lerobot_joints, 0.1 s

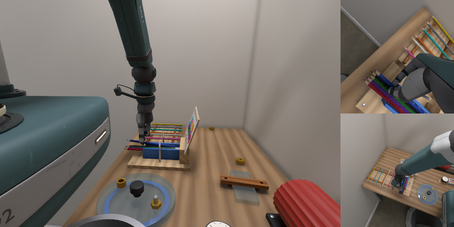R joints -80 44 105 25 -9, 131 456 938, 0 -53 -85, 3 85 -53, 0, tips 15 37 124, 16 57 125, 6 44 71. Torso joints 761. Base. Camera 256 -100 1184, -4 97 -25, 100 5 0
{"j1.pos": -79.9, "j2.pos": 44.3, "j3.pos": 105.2, "j4.pos": 25.2, "j5.pos": -8.5, "grip.pos": 0, "thumb_x.pos": 14.9, "thumb_y.pos": 37.3, "thumb_z.pos": 124.0, "index_x.pos": 16.2, "index_y.pos": 56.5, "index_z.pos": 125.2, "middle_x.pos": 6.3, "middle_y.pos": 43.9, "middle_z.pos": 70.6, "t1.pos": 761.4, "forward.pos": 0.0, "left.pos": 0.0, "turn_left.pos": 0.0}

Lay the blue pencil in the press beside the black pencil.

{"j1.pos": -79.8, "j2.pos": 45.2, "j3.pos": 105.1, "j4.pos": 24.5, "j5.pos": -6.8, "grip.pos": 0, "thumb_x.pos": 15.7, "thumb_y.pos": 38.9, "thumb_z.pos": 124.3, "index_x.pos": 16.8, "index_y.pos": 54.7, "index_z.pos": 125.0, "middle_x.pos": 6.3, "middle_y.pos": 43.8, "middle_z.pos": 70.4, "t1.pos": 761.4, "forward.pos": -0.1, "left.pos": 0.0, "turn_left.pos": 0.0}
